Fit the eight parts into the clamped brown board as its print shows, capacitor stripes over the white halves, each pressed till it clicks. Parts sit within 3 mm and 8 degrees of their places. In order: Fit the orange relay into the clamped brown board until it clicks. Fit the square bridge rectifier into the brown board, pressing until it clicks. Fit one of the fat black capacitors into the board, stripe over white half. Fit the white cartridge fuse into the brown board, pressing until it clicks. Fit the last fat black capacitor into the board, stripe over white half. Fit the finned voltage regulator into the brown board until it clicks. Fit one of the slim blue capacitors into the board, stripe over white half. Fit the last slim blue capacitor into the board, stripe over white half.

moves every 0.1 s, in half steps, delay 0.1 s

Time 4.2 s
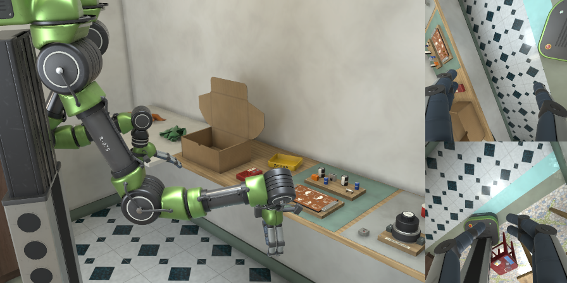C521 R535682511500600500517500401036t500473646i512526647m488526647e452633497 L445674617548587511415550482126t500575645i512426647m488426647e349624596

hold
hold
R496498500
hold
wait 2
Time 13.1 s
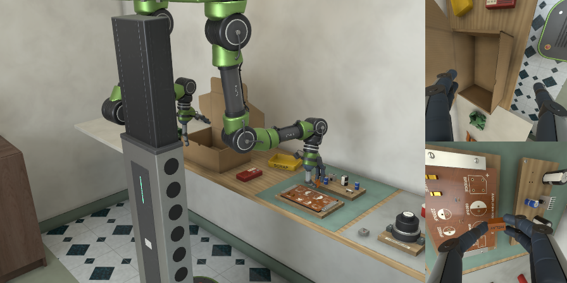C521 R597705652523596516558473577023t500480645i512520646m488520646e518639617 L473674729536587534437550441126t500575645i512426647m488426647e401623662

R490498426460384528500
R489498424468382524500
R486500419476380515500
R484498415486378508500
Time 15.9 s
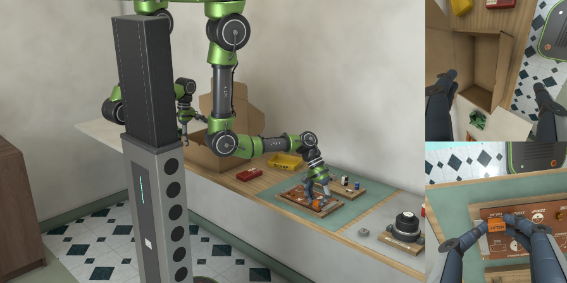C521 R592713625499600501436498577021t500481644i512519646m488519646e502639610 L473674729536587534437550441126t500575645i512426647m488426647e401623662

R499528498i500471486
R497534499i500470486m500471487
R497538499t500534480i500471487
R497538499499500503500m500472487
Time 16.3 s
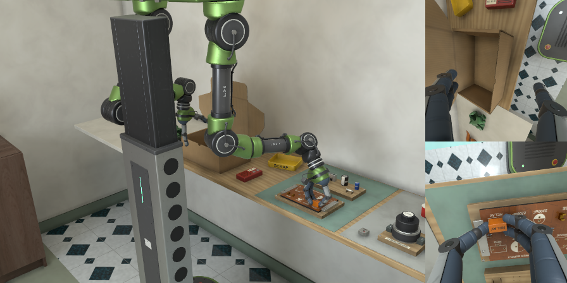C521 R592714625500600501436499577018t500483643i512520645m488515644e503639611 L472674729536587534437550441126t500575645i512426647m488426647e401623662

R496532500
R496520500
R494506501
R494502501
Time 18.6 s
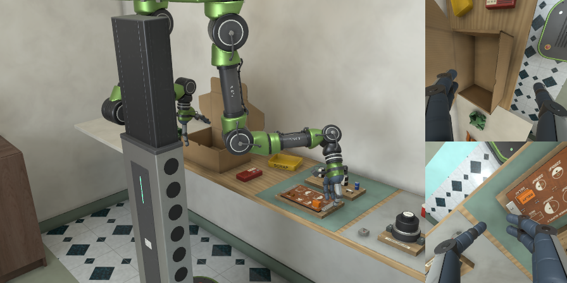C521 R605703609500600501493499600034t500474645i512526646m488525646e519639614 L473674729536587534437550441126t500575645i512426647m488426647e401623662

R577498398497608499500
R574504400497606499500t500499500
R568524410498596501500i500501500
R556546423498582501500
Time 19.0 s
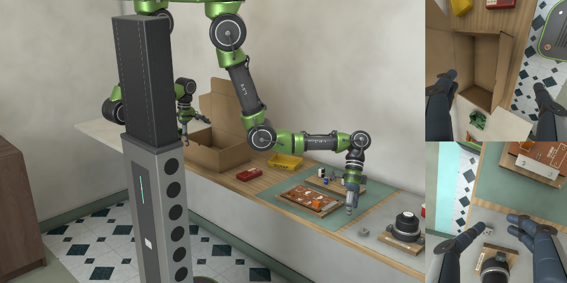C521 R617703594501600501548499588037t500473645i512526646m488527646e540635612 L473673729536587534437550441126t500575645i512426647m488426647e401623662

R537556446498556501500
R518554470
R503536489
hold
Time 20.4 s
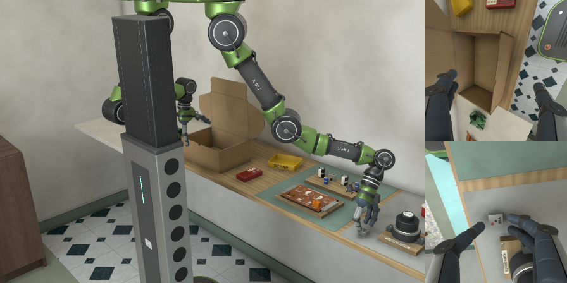C521 R624713583500600500577500564038t500472645i512527646m488527646e558626606 L473673729536587534437550441126t500575645i512426647m488426647e401623662

R499520498
R499528498500504500500
R497528499
hold
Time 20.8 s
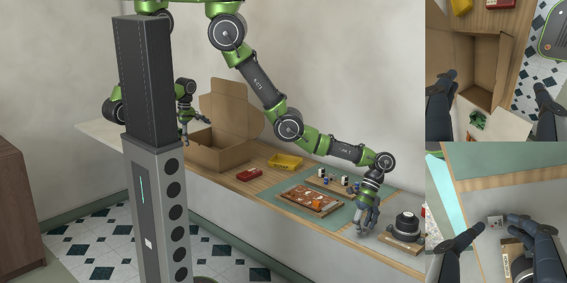C521 R625716583500600500578500563038t500472645i512527646m488527646e560625606 L473673729536587534437550441126t500575645i512426647m488426647e401623662

hold
hold
hold
hold
Rt500505500i500495500m500496500
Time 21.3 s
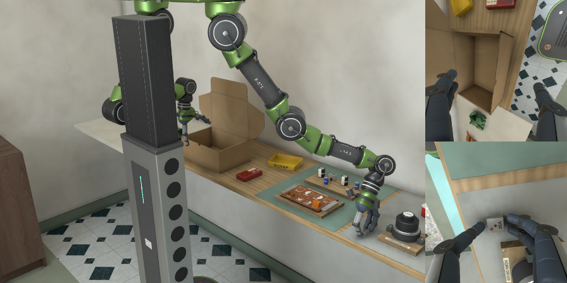C521 R625718583500600500578500562038t500472645i512527646m488527646e562624606 L473674729536587534437550441126t500575645i512426647m488426647e401623662

R497500499
Rt500505500m500496500
Rt500505500i500495500m500496500
Rt500505500i500496500m500496500
Ri500496500m500496500
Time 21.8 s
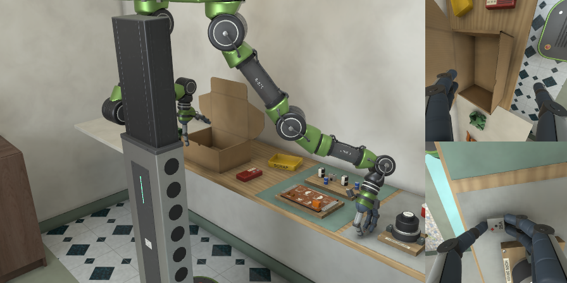C521 R625718583500600500578500562026t500478645i512521647m488522646e562624606 L473673729536587534437550441126t500575645i512426647m488426647e401623662

Rt500502499i500499499m500499499
Rt500505498i500496499m500496499
Rt500509497i500493498m500494498
Rt500509497m500493498
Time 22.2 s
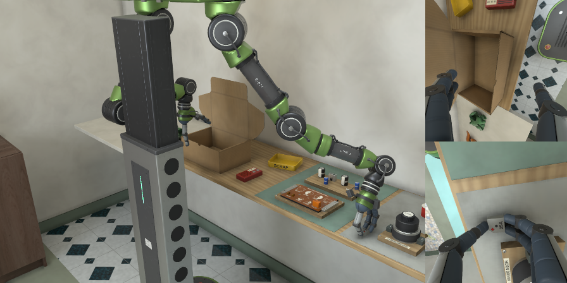C521 R625718583500600500578500562024t500480645i512521646m488521646e562624606 L473674729536587534437550441126t500575645i512426647m488426647e401623662

R498486501t500509497i500492498m500493498
R496466502t500509497
R491444514501512493500
R478426532503534480500
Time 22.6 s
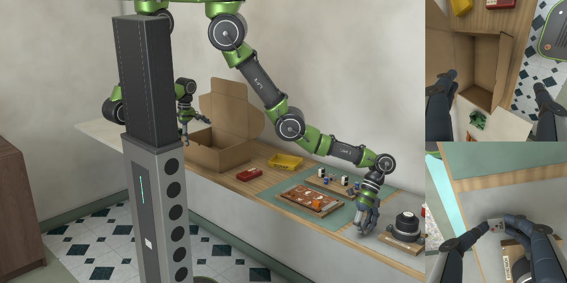C521 R625715583500600500579500562024t500480645i512521647m488521646e559626606 L473673729536587534437550441126t500575645i512426647m488426647e401623662

R466428555505560466500
R450446572510580454500
R443470585514594454500
R441486593519602458500
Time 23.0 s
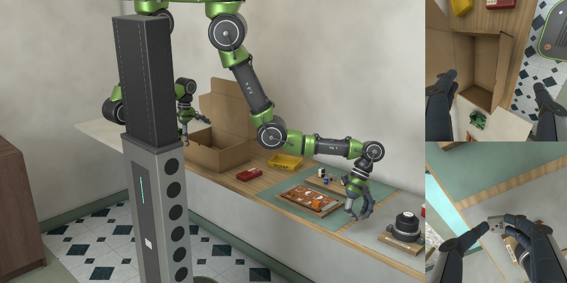C521 R621707591517598500592484537024t500480645i512521647m488521646e546632609 L473674729536587534437550441126t500575645i512426647m488426647e401623662

R441492597523606472500
R442496599528610485500
R444498600530610502500
R446500599532610517500
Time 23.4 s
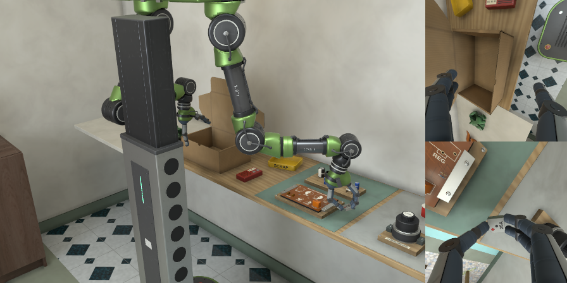C521 R612705607531595496591469474024t500480645i512521647m488521646e525638612 L473674729536587534437550441126t500575645i512426647m488426647e401624662

R450500597529608530500
R450500594529606541500
R450500594524604541500
R449498595521606534500
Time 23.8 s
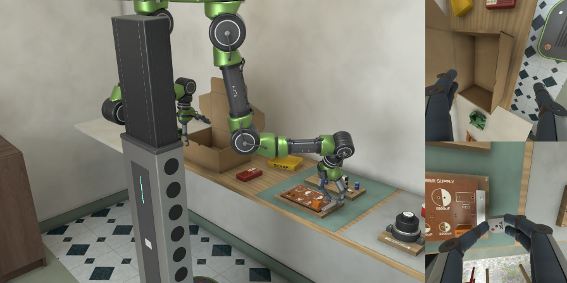C521 R604706622513599497565489425024t500480645i512520647m488521646e523639613 L473674729536587534437550441126t500575645i512426647m488426647e401623662

R448498598515610524500
R444498600511614512500
R441498602507616505500
R439498603504616500500
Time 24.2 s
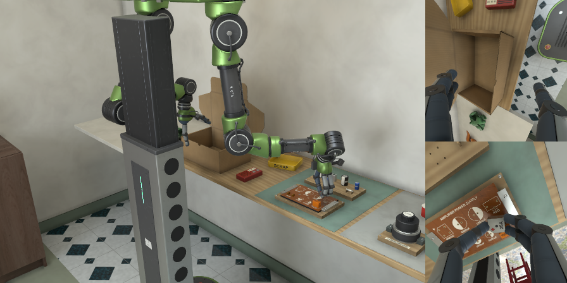C521 R597706635502600499521498402024t500480645i512521647m488521646e516639614 L473674729536587534437549441126t500575645i512426647m488426647e401623662

R441498602504614498500
R444500600501614497500
R447502596501610497500
R451508592503604496500
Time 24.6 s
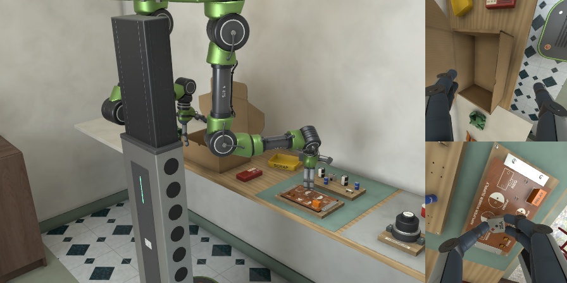C521 R587706652500600497455497411024t500480645i512521647m488521646e499638609 L473674729536587534437550441126t500575645i512426647m488426647e401624662

R460516578504586495500
R475526554504556495500
R486528530
R495522512
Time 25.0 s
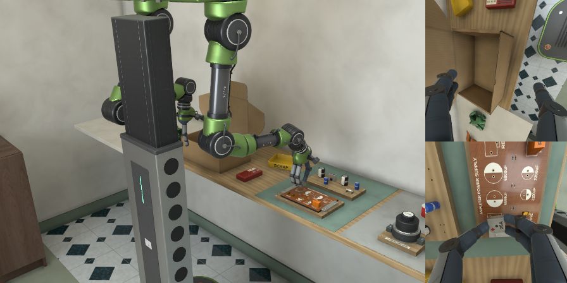C521 R583708661501600497427499432024t500480645i512521647m488521646e497638605 L473674729536587534437550441126t500575645i512426647m488426647e401623662

R497512504502504499500
hold
hold
hold
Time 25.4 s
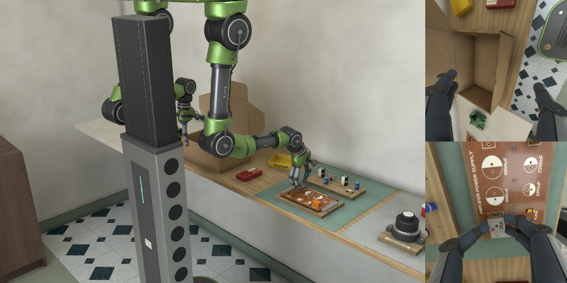C521 R582711662502600498425500434024t500480645i512521647m488521646e498638605 L473674729536587534437550441126t500575645i512426647m488426647e401623662

R500506500501504502500
R502512499503506501500
R502514499
R502514499501504502500
R500512500
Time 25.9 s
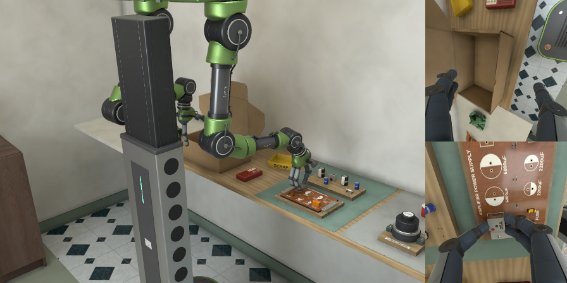C521 R583712662501600499423500436024t500480645i512521647m488521646e498638605 L473674729536587534437550441126t500575645i512426647m488426647e401623662

hold
R500506500500500500500
hold
hold
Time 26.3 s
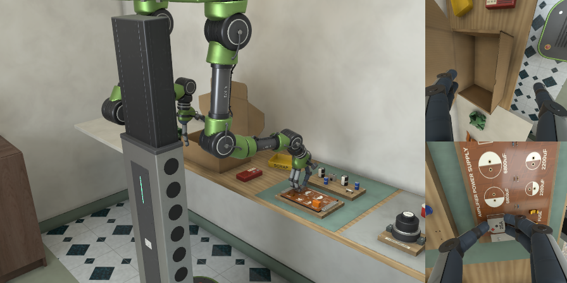C521 R583714662500600499423500436024t500480645i512521647m488521646e499638605 L473674729536587534437550441126t500575645i512426647m488426647e401623662

hold
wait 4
Rt500508498i500491497m500492498
hold
hold
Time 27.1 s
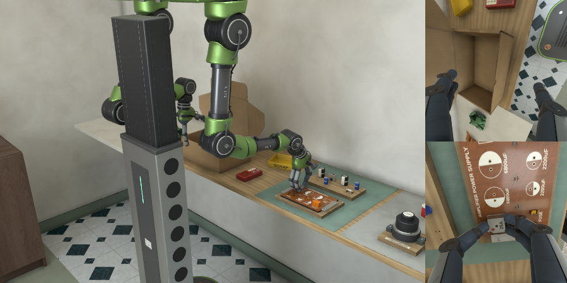C521 R583714662500600499423500436024t500480645i512520646m488521646e499638605 L473674729536587534437550441126t500575645i512426647m488426647e401623662

Rt500504499i500496499m500496499
Rt500501500i500501500m500501500
Rt500499500i500502500m500502500
Rt500497500i500503500m500503500
Rm500503500
Ri500502500m500502500
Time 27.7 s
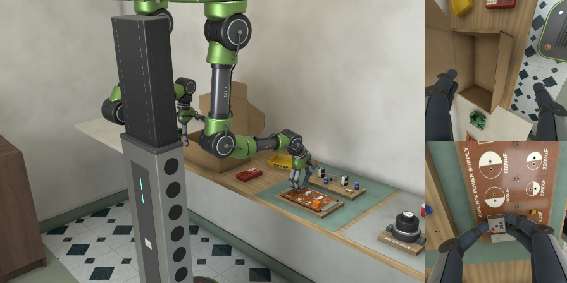C521 R583714662501600499423500436029t500478646i512523647m488524646e499638605 L473674729536587534437550441126t500575645i512426647m488426647e401623662

Rt500498500m500501500
Rt500498500
R499494498
R499484498503500501500
R498476496t500499500
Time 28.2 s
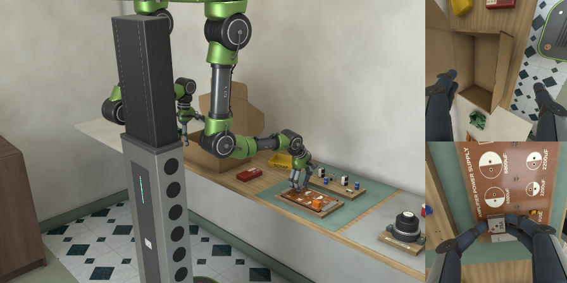C521 R583713662500600499423500436033t500475646i512525647m488525646e498638605 L473674729536587534437550441126t500575645i512426647m488426647e401623662

R494470494
R484474488
R473482478
R468494474
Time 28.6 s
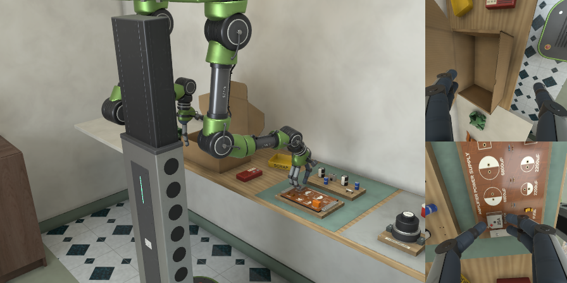C521 R581709661500600500423500436034t500474646i512525647m488525646e496638604 L473674729536587534437550441126t500575645i512426647m488426647e401623662

R472504477
R483510484
R491516491
R496522497
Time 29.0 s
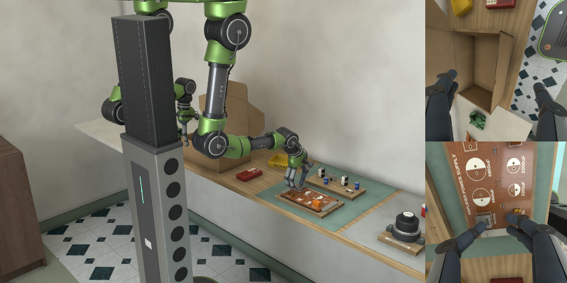C521 R578710658500600500423500436034t500474646i512525647m488525646e492637602 L473673729536587534437550441126t500575645i512426647m488426647e401623662

R497528499
R497532499
R496538497
R495540496t500497502
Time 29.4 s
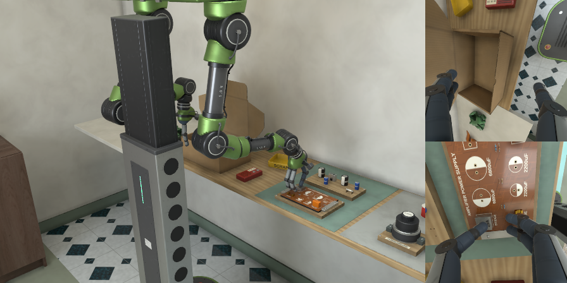C521 R578711658502600502423503436031t500477644i512525647m488525646e492637602 L473673729536587534437550441126t500575645i512426647m488426647e401623662

Rt500496502
R493524495t500494503
R492502493t500492504
R492490493t500491505
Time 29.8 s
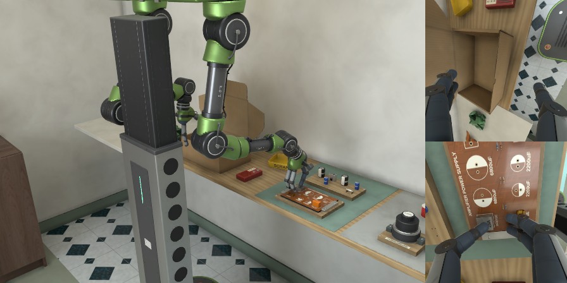C521 R578712658503600502423504436030t500478643i512525647m488525646e492637602 L472674729536587534437550441126t500575645i512426647m488426647e401623662

R495490496
Rt500494503
hold
hold
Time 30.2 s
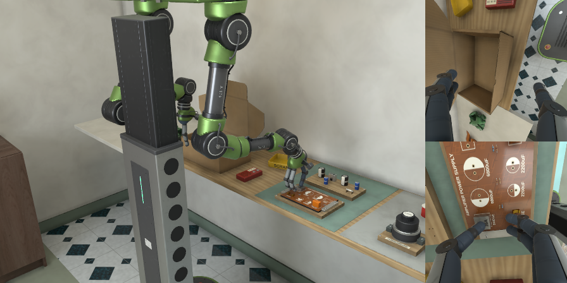C521 R578711657501600501423501436036t500472647i512525647m488525646e492637602 L473674729536587534437550441126t500575645i512426647m488426647e401624662

Rt500499500
Rt500500499
R503488501i500501500m500501500
R505468502t500502498
R534452509t500502499
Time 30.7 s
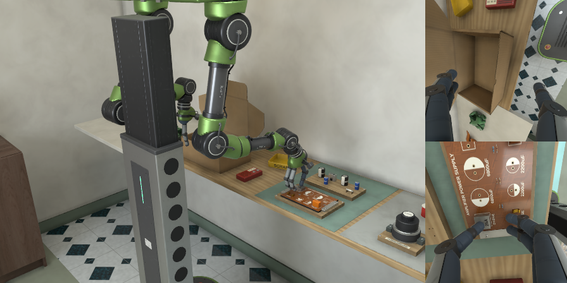C521 R578709658500600500423500436037t500471647i512525647m488525647e492637602 L473673729536587534437550441126t500575645i512426647m488426647e401624662

R578448522t500502499
R623458534500498500500
R654474543
R669486546
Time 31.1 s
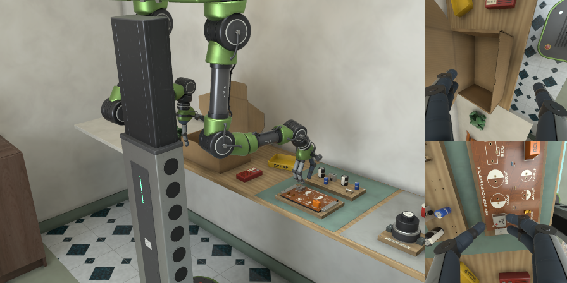C521 R592703662500600500423500436036t500473646i512525647m488526647e503639609 L473673729536587534437550441126t500575645i512426647m488426647e401623662

R677494547500496500500
R671496545
R663496542
R634500535499498498500
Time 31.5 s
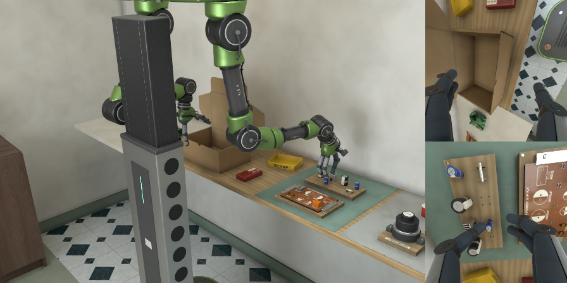C521 R619702669499600500425500434036t500473646i512525647m488526647e528638621 L473674729536587534437550441126t500575645i512426647m488426647e401623662

R597506525
R555510514
R524508507
hold
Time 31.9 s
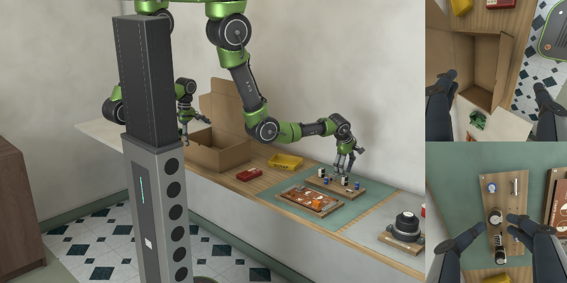C521 R631704672500600500425499434036t500473646i512525647m488526647e540634626 L473674729536587534437549441126t500575645i512426647m488426647e401623662

hold
hold
hold
hold
R497512499
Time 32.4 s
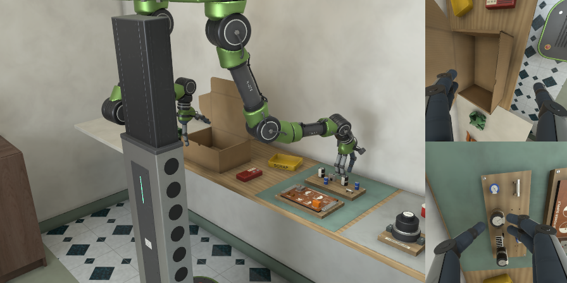C521 R631704672500600500425500434036t500473646i512525647m488526647e540634626 L473674729536587534437550441126t500575645i512426647m488426647e401623662

R497526499
R497534499
R497534499
R497526499
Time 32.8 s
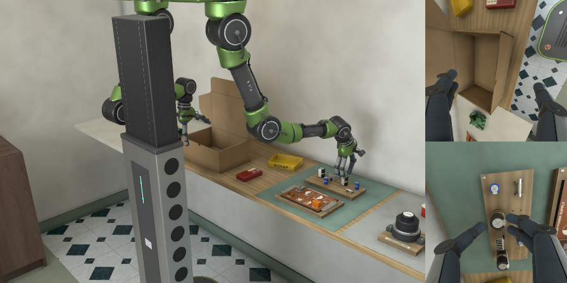C521 R631708672500600500425500434036t500473646i512525647m488526647e541633627 L473674729536587534437550441126t500575645i512426647m488426647e401623662

hold
hold
hold
hold
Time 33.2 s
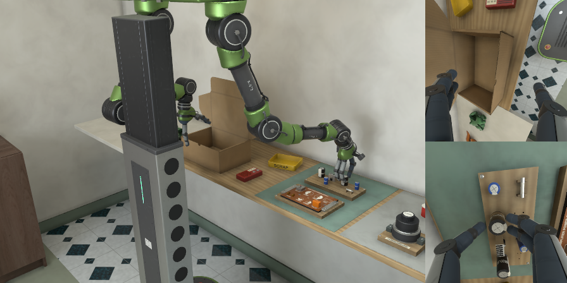C521 R631710672500600500425500434036t500473646i512525647m488526647e541633627 L473674729536587534437549441126t500575645i512426647m488426647e401623662

hold
hold
R497498499
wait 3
Rt500505500i500495500m500495500
R497498499
Rt500505500i500495500m500495500
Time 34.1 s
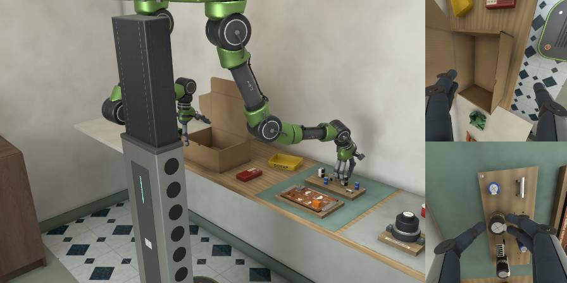C521 R631710672500600500425500434031t500475646i512523647m488524647e541633627 L473674729536587534437550441126t500575645i512426647m488426647e401623662

Rt500505500i500495500m500495500
Rt500505500i500495500m500495500
Rt500503499i500497499m500498499
Rt500506497i500495498m500496498
